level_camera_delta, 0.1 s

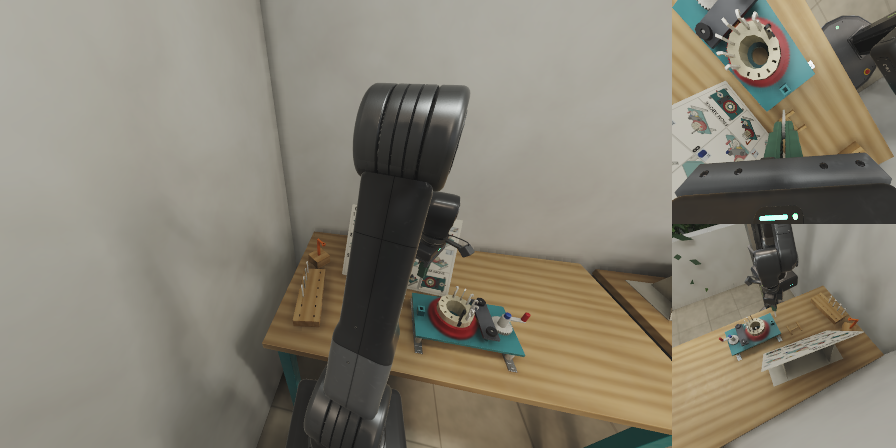R 261 515 485, 0 100 0, -71 0 -71, 4. Base. Camera 1562, 0 57 82, 100 0 0

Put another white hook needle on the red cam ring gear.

R554503498500531500497 B500500500
